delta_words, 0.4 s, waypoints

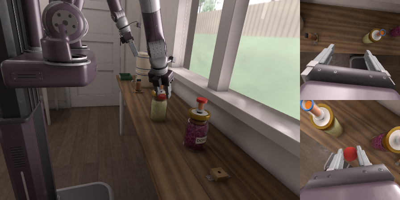R 78 254 758, 22 90 37, 86 0 -51, 42. L -79 118 1087, 46 89 6, 14 0 -99, 94. Base. Camera 1219, 2 35 93, 100 -7 0

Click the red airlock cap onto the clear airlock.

R left 10 up 48 away 125 tipaway 1 ccw 15 close 10 L away 1 tipaway 0 B500500500
